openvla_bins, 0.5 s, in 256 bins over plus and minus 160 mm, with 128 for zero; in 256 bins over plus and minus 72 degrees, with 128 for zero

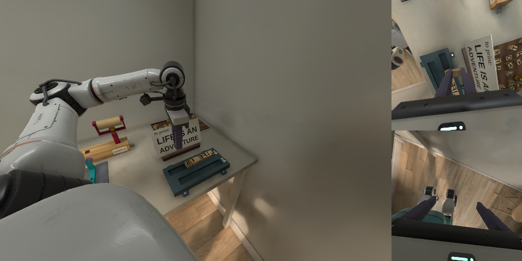R 272 232 64, 0 83 56, 70 40 -59, 128. L -72 50 518, -4 77 64, -38 -60 70, 27. Base. Head 45 34. Camera 455, 0 -83 -56

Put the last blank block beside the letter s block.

128 128 128 128 128 128 255 143 178 134 129 116 120 0 128 128 128 128 128
